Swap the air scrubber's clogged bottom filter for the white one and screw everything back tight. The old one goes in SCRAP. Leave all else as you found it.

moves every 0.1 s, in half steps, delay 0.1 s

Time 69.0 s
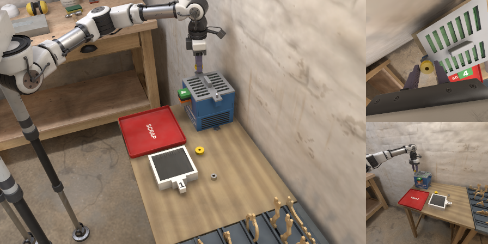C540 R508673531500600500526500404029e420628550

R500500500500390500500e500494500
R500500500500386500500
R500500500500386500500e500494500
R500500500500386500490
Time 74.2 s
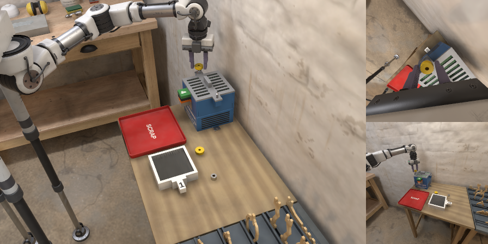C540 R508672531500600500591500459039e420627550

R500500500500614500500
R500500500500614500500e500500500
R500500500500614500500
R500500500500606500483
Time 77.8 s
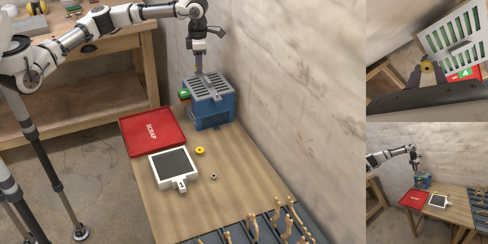C540 R508672531500600500518500402031e420628550

R500500500500390500500
R500500500500386500500e500492500
R500500500500386500500
R500500500500386500500e500492500
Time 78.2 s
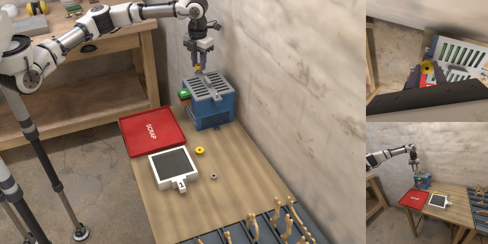C540 R508672531500600500584500445030e419627550

R500500500500386500500
R500500500500386500500e500492500
R500500500500386500500
R500500500500386500500e501492499
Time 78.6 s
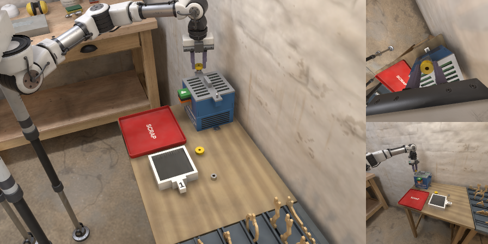C540 R508672531500600500594500535030e419625550

R500500500499386501500
R500500500500394500500e501492499
R500500500500432500500
R500500500499474501500
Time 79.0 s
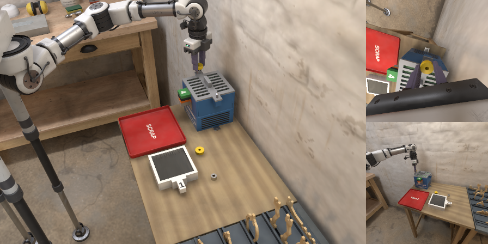C540 R507672531500600500557500582030e419624550

hold
hold
R500500500500504500510
R500500500500514500509
R500500500499552501500
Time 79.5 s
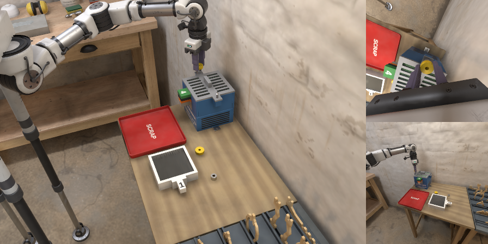C540 R507672531500600500560500580030e419624550

R500500500500590500500e503504500
R500500500500610500500
R500500500500614500500e500502500
R500500500500614500500
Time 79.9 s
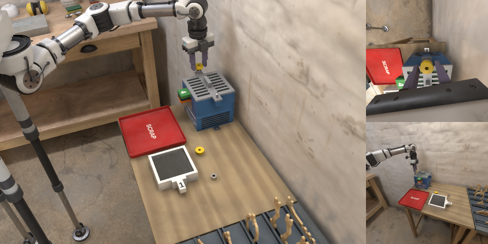C540 R508672531500600500595500530039e419625550

R500500500500614500500
R500502500500614500500e503504500
R500500500500614500500
R500498500500614500500
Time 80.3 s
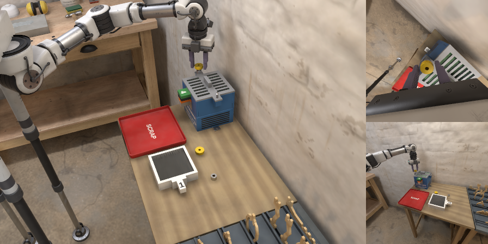C540 R508672532500600500586500450039e419627550

R500500500500614500500e500506500
R500502500500614500500
R500500500500606500483e500500500
R500500500500564500500
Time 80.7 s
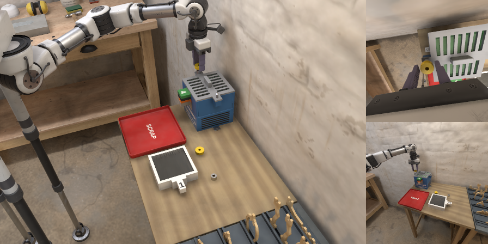C540 R508672531500600500521500402039e420628550

R500500500500510500500
R500500500500452500500
R500500500500410500500e500494500
R500500500500390500500
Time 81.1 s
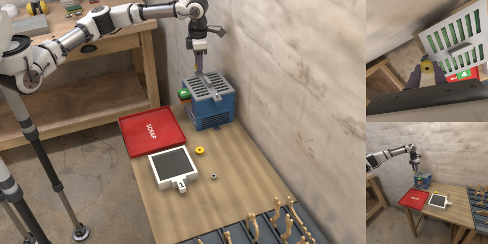C540 R508672531500600500526500404030e420627550

R500500500501386501500e500492500
R500500500501386501490
R500500500500386500500e500492500
R500500500500386500500
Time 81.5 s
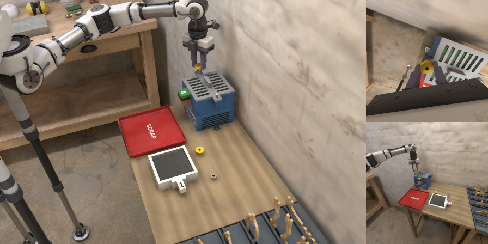C540 R508672532500600500589500454030e419626550

R500500500501386501500
R500500500501386501500e501492499
R500500500500386500500
R500500500499386501500e499488499
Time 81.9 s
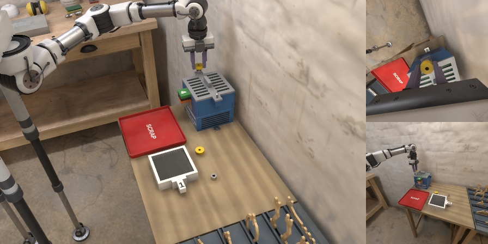C540 R507672532501600500594499535030e419625550

R500500500499394501510
R501500499499436501509
R501500499499488501500
R501500499500546500500
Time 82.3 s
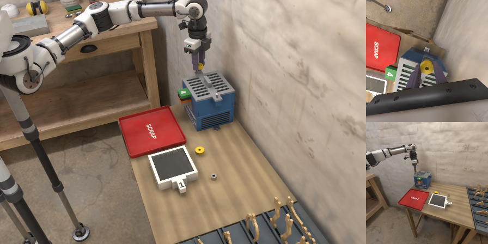C540 R507672532500600500558500581030e419624550

R500500500500590500500e503504500
R500500500499612501500
R499500501499614501500e501502499
R500500500500614500500
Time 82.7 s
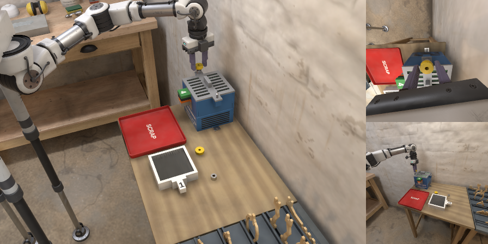C540 R508672531500600499598500520039e419625550

R500500500500614500500
R499500499500614500500e501506501
R500500500500614500500
R500500500500614500500e500502500
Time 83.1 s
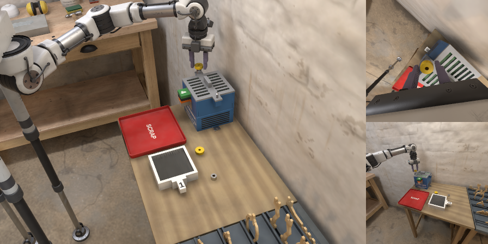C540 R507672531500600500586500450039e420627550

R500502500500614500500
R500500500500614500500e499502501
R500500500500606500483
R500498500500564500500
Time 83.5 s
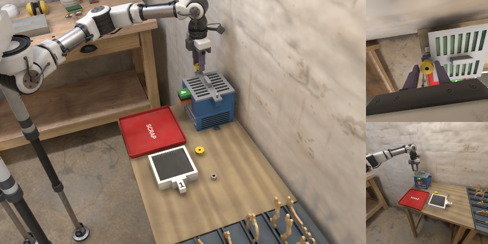C540 R508672531500600500521500402039e420628550

R500500500500512500500
R500500500500452500500e499494501
R500500500500408500500
R500500500500390500500e499494501
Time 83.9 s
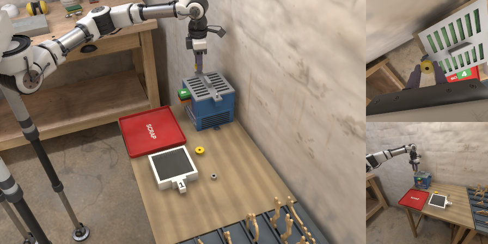C540 R508672531500600500536500407031e420627550

R500500500500386500500
R500500500500386500500e499494501
R500500500500386500500
R500500500500386500500e500494500
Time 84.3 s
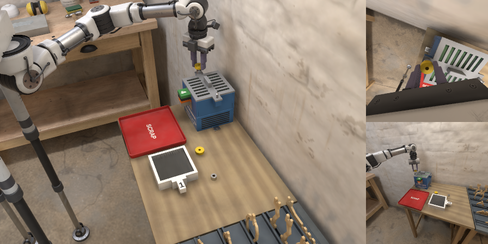C540 R508672531500600500589500454031e420626550

R500500500500386500500
R500498500501386501500e499490499
R500498500501386501500
R500496500500386500500e499486499
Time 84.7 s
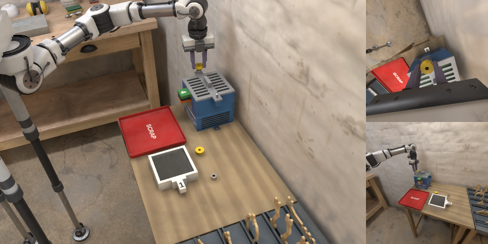C540 R508672531500600500594500535031e419625550

R500494500500394500500
R500494500501432501500
R500494500500474500500
hold
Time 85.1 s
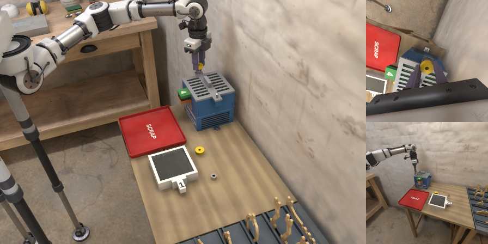C540 R507672531500600500556500583031e419624550

hold
R500498500500504500510
R500500500500514500508
R500500500500552500500
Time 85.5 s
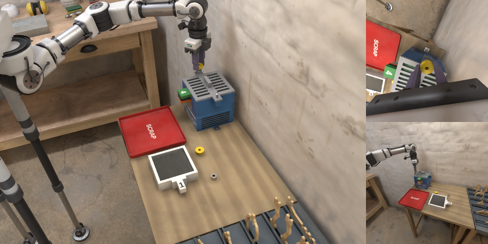C540 R508672531500600500563500578032e419624550

R500500500500590500500e503504500
R500502500499610501500
R500502500499614501500e501502499
R500502500500614500500
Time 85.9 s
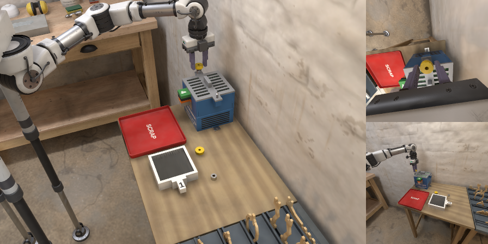C540 R508672531500600500598500520039e420625550

R500500500500614500500
R499500499500614500500e499506501
R500500500500614500500
R499500501500614500500e499502501
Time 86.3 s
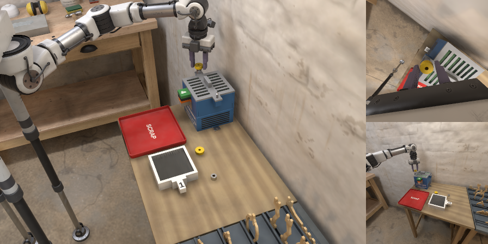C540 R508672531500600500581500441039e420627550

R500500500500614500500
R500500500500614500500e500502500
R500500500500606500483
R500500500500564500500
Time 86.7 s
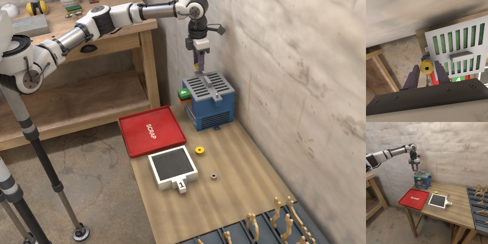C540 R508672531500600500512500401039e420628550

R500500500500512500500
R500500500500452500500e500494500
R500500500500408500500
R500500500500390500500e499494501
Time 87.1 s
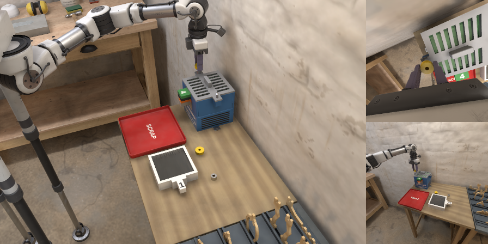C540 R508672531500600500536500407031e420627550

R500500500500386500500
R500500500500386500500e499492501
R500500500500386500500
R500500500500386500500
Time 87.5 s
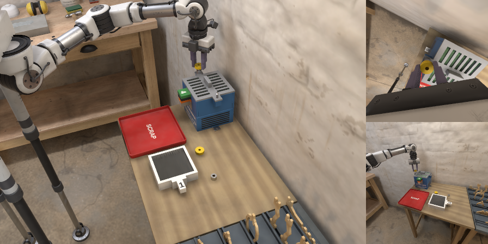C540 R508672531500600500593500464031e420626550

R500498500500386500500e500492500
R500498500500386500500
R500496500500386500500e499486499
R500496500500386500500
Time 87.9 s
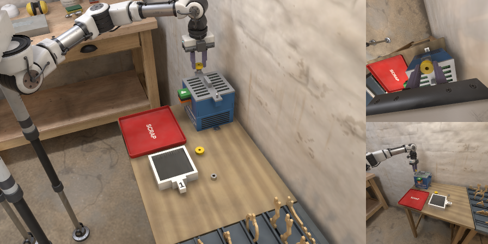C540 R508671531500600500584500554031e419625550

R500496500500394500500
R500498500500432500500
hold
hold
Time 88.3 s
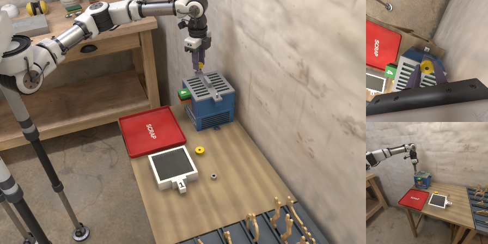C540 R508671531500600500556500583031e419624550

hold
R500482494
R500468483500504500500e504478493
R501474452500522500500e510478487
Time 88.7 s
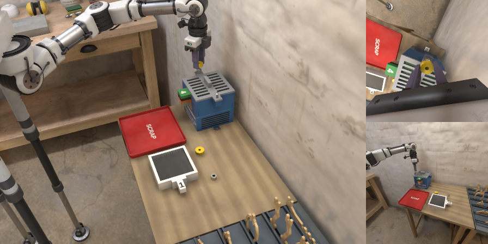C540 R508668530500600500557500582031e420622549

R502492418500544500500
R504506397500562500500
R504512388500572500500
R504516386499576501500e536510468
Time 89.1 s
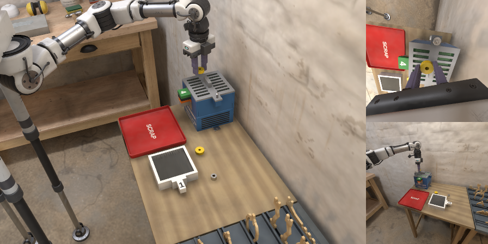C540 R508668510500600500585500552031e425623545

R503520387499576501500e539508466
R501528388500576500500e539514463
R502538390499576499500e540522461
R504550397500578500500e541528458
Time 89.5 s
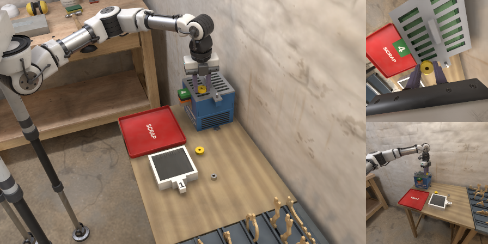C540 R508674486500600500600500498031e433626536

R504560405500578500500e538534458
R502570410500576500500e535538458
R501576414499576499500e532538458
R502578415499576499500
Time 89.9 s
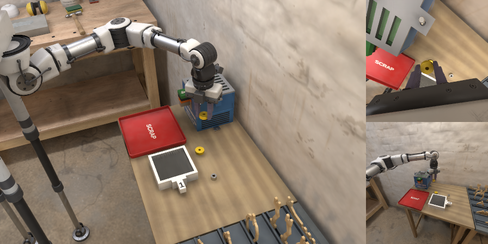C540 R509688467500600500583500445031e441633527

R502578418499576501500
R502580418500576500500
R503578422499572499500e525538445
R500570439499548499500e518530455
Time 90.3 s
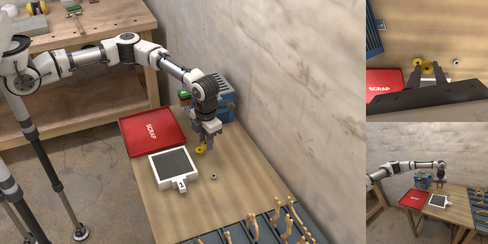C540 R509705449500600500542500409031e447642516

R501556460500522500500
R500538480
R500522494500502500500
R500510500
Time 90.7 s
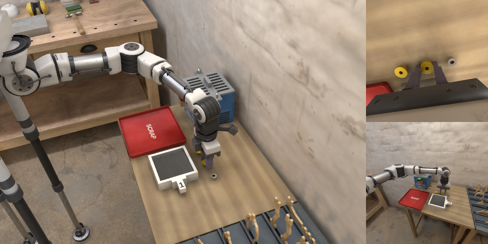C540 R509714444499600500532500405031e449647511

hold
hold
R499502501500500500514
hold
hold
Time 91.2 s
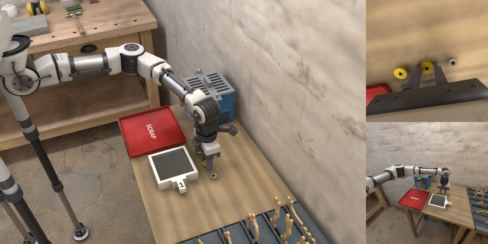C540 R509714444500600500532500405031e449647511

R500502500
hold
hold
R500488500
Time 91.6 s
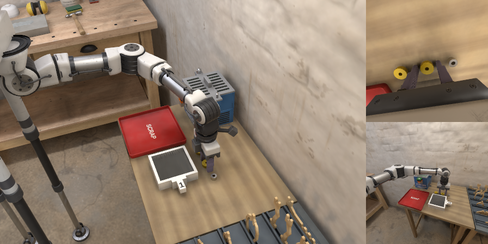C540 R509714444500600500532500405045e449647511

R500466500
R501442516
R500426541e488458534
R500420564500500500488e481450549
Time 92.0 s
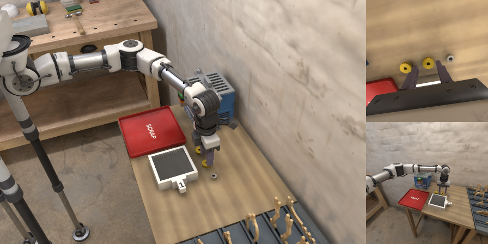C540 R509704448500600500532500405045e448642515

R497418575
R498420579
R498422582
R498426585
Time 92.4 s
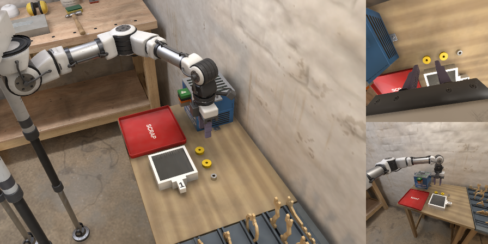C540 R509687464500600500532500405033e442633526

R498432588e466464546
R498444593e464466546
R498454602e461476546
R498466607e461486546
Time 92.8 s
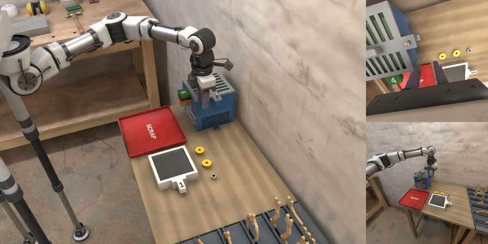C540 R508674484500600500532500405033e434627536

R498476610e459490544
R498484610e461494540
R498486610e462496536
R496486612e464496532
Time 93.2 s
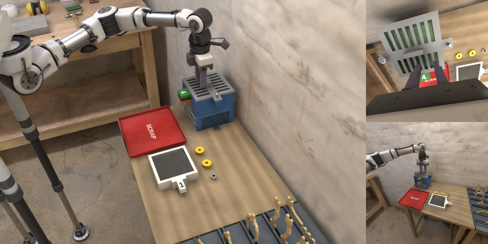C540 R508670508500600500532500405033e426625544

R496486612e468494528
R498496599e474500522
R498514579e478510518
R499532551e487516512
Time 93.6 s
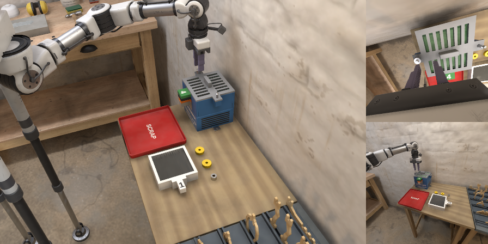C540 R507669528500600500532500405033e420626549

R501542521e493520510
R501538504e497518506
R500524500
R500510500
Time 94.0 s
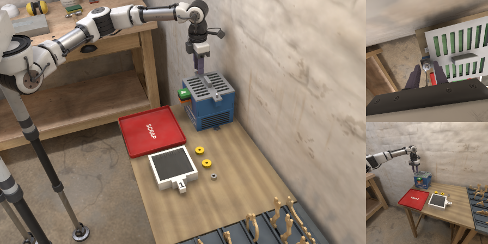C540 R507677531500600500532500405033e420629550

hold
R500502500
hold
R500500500
